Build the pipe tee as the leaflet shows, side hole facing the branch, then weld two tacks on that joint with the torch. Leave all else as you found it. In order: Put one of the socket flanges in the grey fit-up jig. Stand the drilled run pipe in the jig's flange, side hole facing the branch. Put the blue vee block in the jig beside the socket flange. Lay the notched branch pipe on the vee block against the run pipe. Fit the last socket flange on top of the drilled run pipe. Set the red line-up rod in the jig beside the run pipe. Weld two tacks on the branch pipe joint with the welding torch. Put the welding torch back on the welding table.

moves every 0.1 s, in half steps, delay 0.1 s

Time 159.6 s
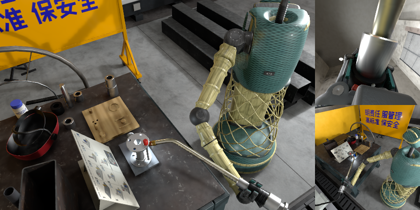C545 R592773383493405470444529422048e543772494

hold
hold
hold
hold
hold
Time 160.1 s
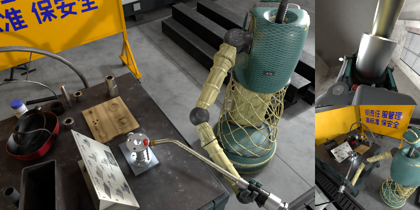C545 R591773383493405470445529422049e543772494

hold
hold
hold
hold
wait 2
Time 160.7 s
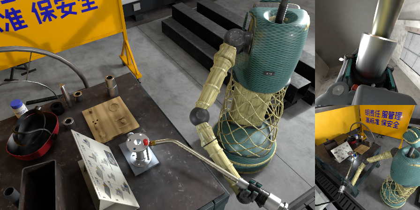C545 R591773383493405470445529422048e543772494

hold
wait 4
R507478505496494504500
R511476506
R514480504494494503500
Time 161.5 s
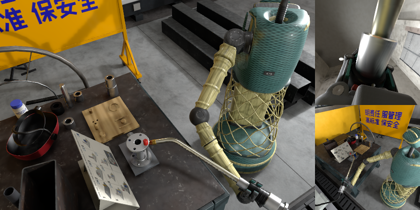C545 R592772383494405470444528422048e543772494

R514488501494494500500
R508494500493492498500
R500494503493492498500
R497488505
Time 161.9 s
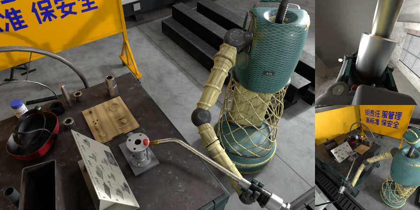C545 R594774383491405472444528422048e545773493

hold
hold
hold
hold
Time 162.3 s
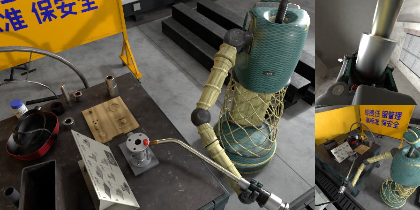C545 R593774383491405471444529423048e545773493

hold
hold
hold
R500482497494490503500
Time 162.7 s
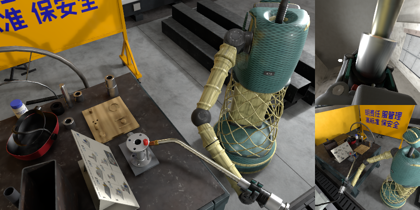C545 R593774383491405471444529423048e545773493

R500480494496488501500
R500480494
R499480499494492503500
R499480499494490503500
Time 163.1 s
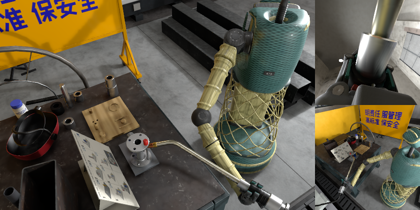C545 R593774382491405471445529421048e546773493

R500482497
R501482499
hold
hold
R501480501496488504500
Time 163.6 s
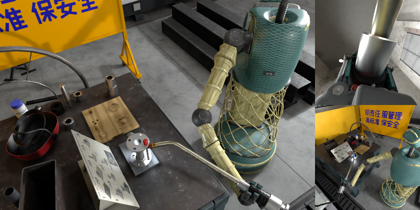C545 R592774381491405471446529421048e546773492

R501480501496486504500
R503482503494484505500
hold
hold
hold
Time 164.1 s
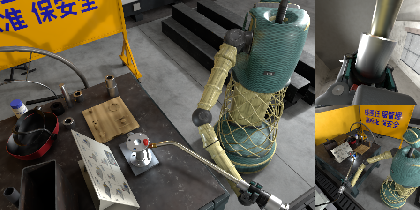C545 R592774382491404472446528421049e546773492

hold
hold
hold
hold
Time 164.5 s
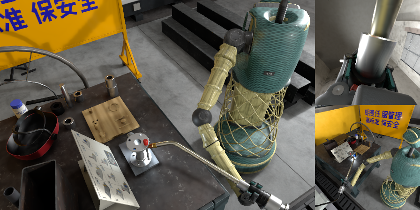C545 R592774382491404472446528421049e546773492

hold
hold
hold
hold
R505482506496488504500
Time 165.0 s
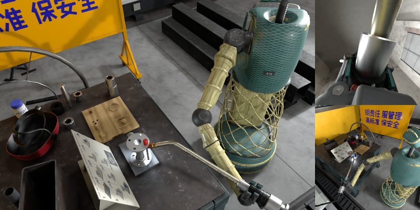C545 R592774382492404472446528421049e546773492

R509482510496492504500
R519478515496498504500
R523470514499504501500
R512448508503506492500
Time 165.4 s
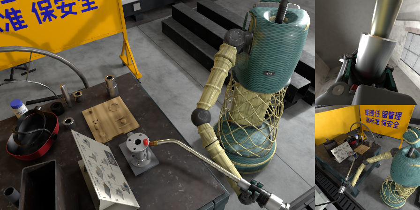C545 R594774383492405471444528422049e545772493

R493428501508506485500e470490511
R475412496512506481500e462490515
R465414494515506478500e463482512
R459424496515506478500e464480511
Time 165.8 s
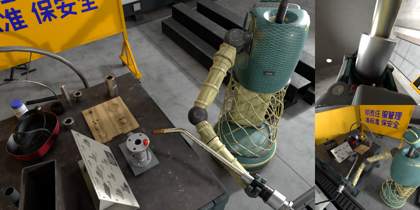C545 R593763383478409464438542433049e540772496

R455438503517508477500e464484514
R443460514518506476500e459492523
R431478522520506477500e456498532
R423500531521506479500e452506543
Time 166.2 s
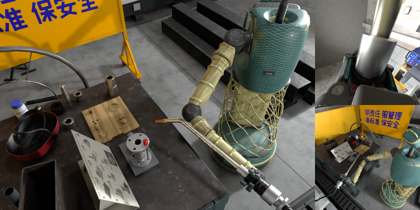C545 R582753384458422454442563448049e531769501

R417516539521508479500e453510547
R414528545520508480500e455512551
R413532543521508479500e457510551
R414534542521508479500e457504551
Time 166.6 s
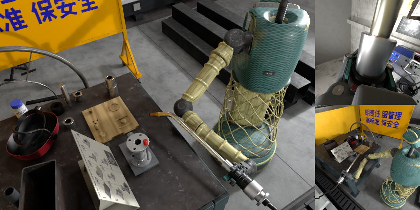C545 R564758391443439445450579463049e519771513

R415534543524508479500
R417534545524508479500
R415532546524508479500
R415534546525510477500e469502552
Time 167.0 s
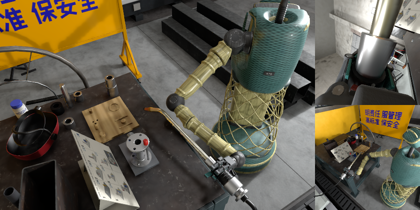C545 R546768400432458440461590480048e509771526

R417534545525510477500
R418536546527508476500
R417532545527508476500e469488552
R427528541527508479500e478492541
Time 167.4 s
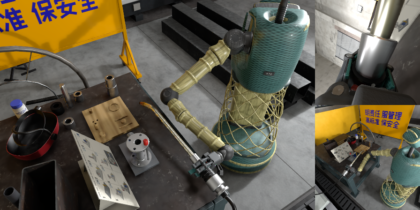C545 R527778410423479440475597498048e500770539

R440524538524506481500e483488532
R457516527519502485500e486484520
R472504520516500488500e491486511
R488498513e496490501
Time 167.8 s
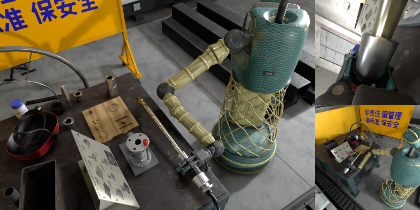C545 R513785417417495444486599510047e495769549

Re499494493
hold
hold
hold
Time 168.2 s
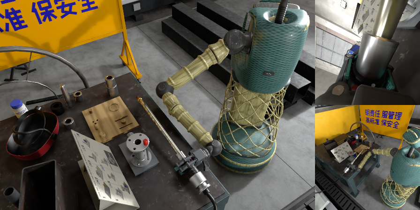C545 R511786418417497445489599513047e494768550

hold
hold
hold
hold
R503498503506500495500
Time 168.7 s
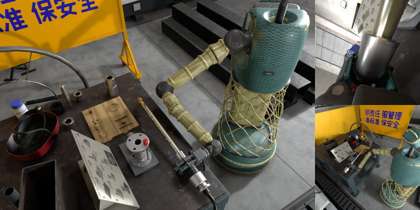C545 R511786418417497445489599513047e494768550

R503506506502502493500
R501510507502502493500
R501510507503502495500
R501508504504500496500
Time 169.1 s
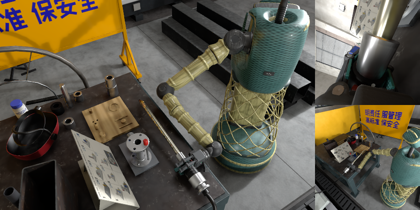C545 R510789419415498447492599509047e495770550

R503512503510508493510
R503504503510508493504
R504494502507502493510
R505492503
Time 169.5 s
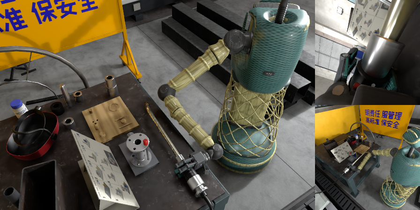C545 R510793419413500451494599511062e497772548

R508492506500500494510
R515496508
R519506510500498494503
R519508510500498494500
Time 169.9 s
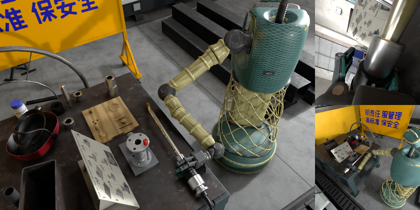C545 R512791420413501451496599510079e497772548

R514506509
R508502506
hold
hold
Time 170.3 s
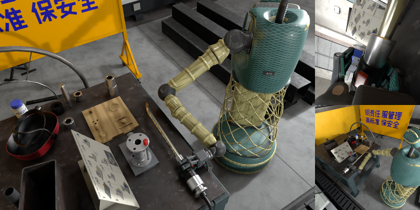C545 R514792421413503451498599510080e497772548

hold
hold
hold
hold
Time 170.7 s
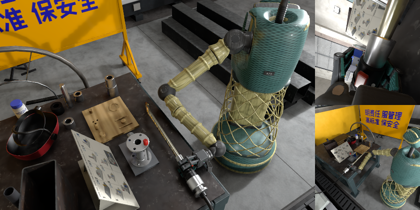C545 R514792421413503451498599510080e497772548

R508500503502500496500
R517500507505502493500
R526500514506502492500
R534502520505500493500e507510502
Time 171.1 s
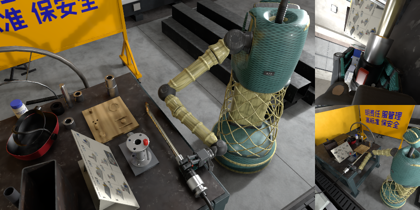C545 R516793422413507452501599512080e497772548

R549502528503500495500e510516502
R563498535500500500506e513518496
R573480539495500507500e512514489
R576462540494500514520e511510485
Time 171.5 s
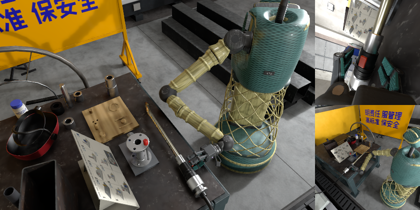C545 R528792429413510451504599513084e499775548

R570446536494500511500
R561440532497500505516
R541446522
R525460513
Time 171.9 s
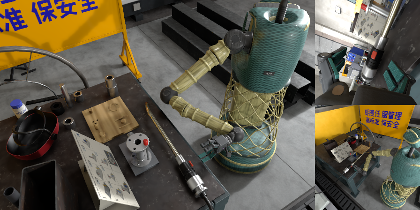C545 R542781437413503450498599510112e500776545

R511478506
R504492502
hold
hold
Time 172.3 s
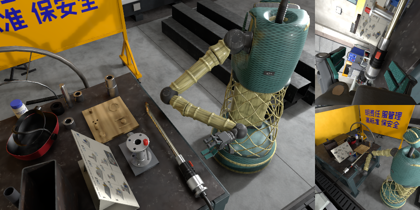C545 R544777438413503451498599510112e500774543

hold
hold
hold
hold
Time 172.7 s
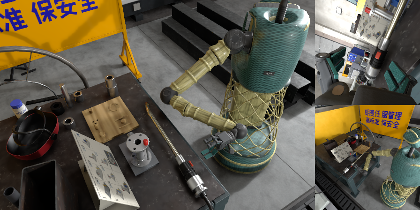C545 R544777438413503451497599510112e501774543

hold
hold
hold
hold
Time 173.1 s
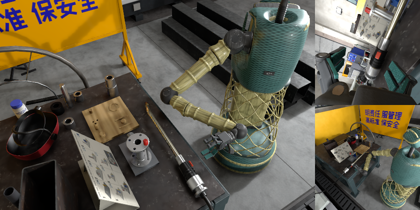C545 R544777438413503451497599510112e501774543

done
